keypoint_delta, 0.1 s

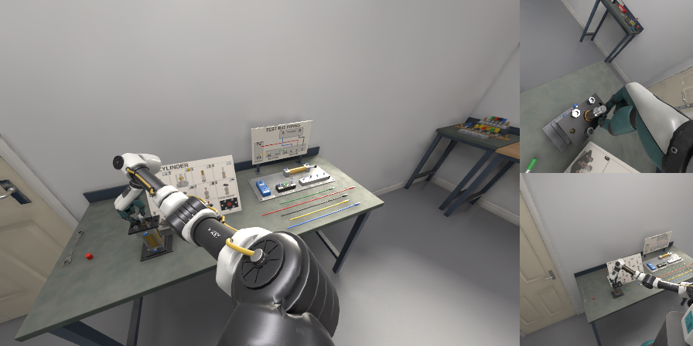R -472 528 446, 0 100 0, -74 0 -67, 2, tips 15 34 125, 17 57 126, 7 45 70, -10 41 63, -22 41 56. Base. Head -74 35. Camera 1564, 0 57 82, 100 0 0

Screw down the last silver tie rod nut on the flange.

R500500500505500504497500496t501496500i498505500m500500499r500500500l500500500 B500500500 E500500
